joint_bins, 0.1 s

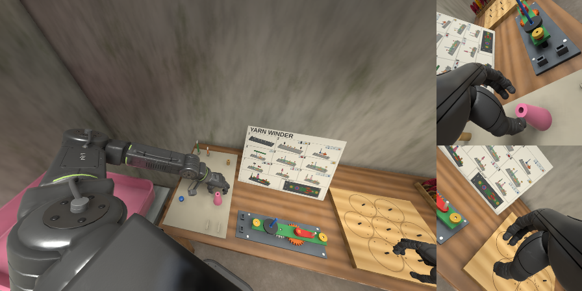R joints 25 100 -51 122 80 -26 5, 403 -370 213, 1 0 -100, 91 43 1, 33, tips 12 16 104, 20 62 105, 5 62 105, -9 34 55, -18 33 50. L joints 55 69 -93 122 57 -30 3, 380 185 107, 0 0 -100, -54 84 0, 38, tips 13 -14 104, 20 -65 105, 5 -65 105, -8 -34 55, -18 -32 50. Torso joints 808. Base. Camera 123 39 700, 61 34 -72, 49 -87 0

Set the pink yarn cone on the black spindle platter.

128 128 128 128 128 128 128 106 128 128 128 128 128 128 128 128 128 128 128 128 128 128 128 124 125 127 124 124 132 129 119 128 128 128 128 128 128 128 128 128 128 128 128 128 128 128 128 128 128 128
